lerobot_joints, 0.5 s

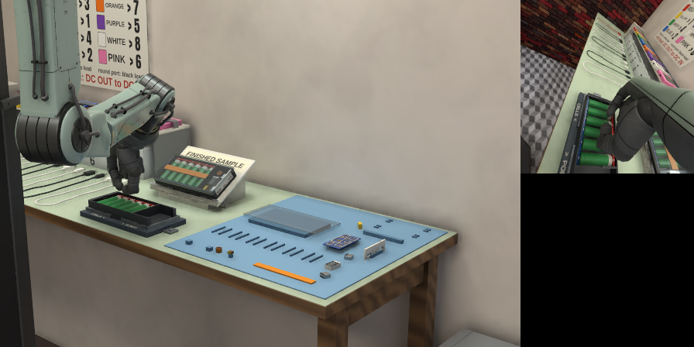R joints -85 -8 104 29 -73 -54, 4 396 53, 0 0 -100, -72 70 1, 7, tips 22 37 129, 24 74 130, 8 52 83, -13 51 73. Torso joints 800. Camera 739 -1201 596, -25 93 -28, 96 26 0
{"j1.pos": -85.3, "j2.pos": -8.0, "j3.pos": 104.0, "j4.pos": 29.4, "j5.pos": -72.5, "j6.pos": -53.7, "grip.pos": 6, "thumb_x.pos": 22.5, "thumb_y.pos": 37.5, "thumb_z.pos": 128.6, "index_x.pos": 24.2, "index_y.pos": 74.0, "index_z.pos": 130.2, "middle_x.pos": 8.4, "middle_y.pos": 52.3, "middle_z.pos": 82.7, "ring_x.pos": -13.3, "ring_y.pos": 50.5, "ring_z.pos": 72.6, "t1.pos": 800.1}

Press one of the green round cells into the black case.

{"j1.pos": -92.6, "j2.pos": -14.5, "j3.pos": 111.6, "j4.pos": 6.1, "j5.pos": -64.0, "j6.pos": -11.6, "grip.pos": 5, "thumb_x.pos": 22.0, "thumb_y.pos": 38.1, "thumb_z.pos": 128.3, "index_x.pos": 24.1, "index_y.pos": 74.3, "index_z.pos": 130.2, "middle_x.pos": 8.4, "middle_y.pos": 52.4, "middle_z.pos": 88.4, "ring_x.pos": -13.3, "ring_y.pos": 48.0, "ring_z.pos": 79.2, "t1.pos": 800.1}
